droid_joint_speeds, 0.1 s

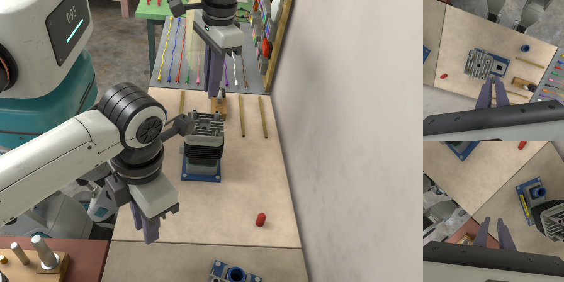R joints 123 79 -113 126 -80 94 7, 340 -340 139, 0 0 -100, 63 -78 0, 22. L joints 122 8 -108 84 -57 82 97, 440 -6 206, 0 0 -100, -47 88 0, 10. Torso joints 279. Base. Camera 417 -621 644, 4 71 -70, 100 2 8

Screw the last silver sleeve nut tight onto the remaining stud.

[0.00, 0.00, 0.00, 0.01, 0.00, 0.00, 0.01, 0.83, 0.07, -0.49, -0.10, -0.56, 0.23, 0.01, 1.16, 1.00, 0.000, 0.000, 0.000, 0.00]
